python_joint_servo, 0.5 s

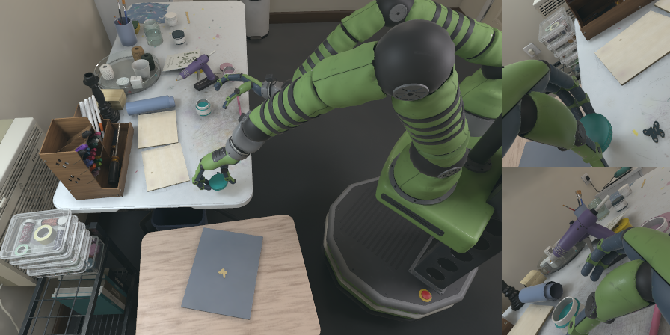R joints -40 75 -8 81 22 -46 52, 740 310 803, 46 83 -33, 89 -45 10, 83, tips 15 -7 143, 23 90 144, 6 91 144. L joints 56 14 25 125 72 -32 -68, 477 573 802, 1 1 -100, -58 -81 -2, 56, tips 16 -2 146, 23 -73 144, 6 -73 144. Torso joints 349. Camera 44 892 1569, 42 -44 -80, -73 -68 -1
right.servo_j([-0.700, 1.314, -0.135, 1.407, 0.392, -0.803, 0.912])
right.gripper.move(0.083)
right.move_thumb(0.015, -0.007, 0.143)
right.move_index(0.023, 0.090, 0.144)
right.move_middle(0.006, 0.091, 0.144)
left.servo_j([0.977, 0.243, 0.440, 2.181, 1.257, -0.554, -1.193])
left.gripper.move(0.056)
left.move_thumb(0.016, -0.002, 0.146)
left.move_index(0.023, -0.073, 0.144)
left.move_middle(0.006, -0.073, 0.144)
torso.move(0.349)

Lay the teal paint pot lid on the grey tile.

right.servo_j([-0.708, 1.100, -0.154, 1.662, 0.338, -0.833, 0.954])
right.move_thumb(0.015, -0.009, 0.142)
right.move_index(0.023, 0.091, 0.144)
left.servo_j([1.280, 0.362, 0.430, 2.241, 0.636, -0.477, -0.816])
left.gripper.move(0.040)
left.move_thumb(0.016, -0.016, 0.148)
left.move_index(0.021, -0.061, 0.142)
left.move_middle(0.006, -0.066, 0.142)
torso.move(0.348)
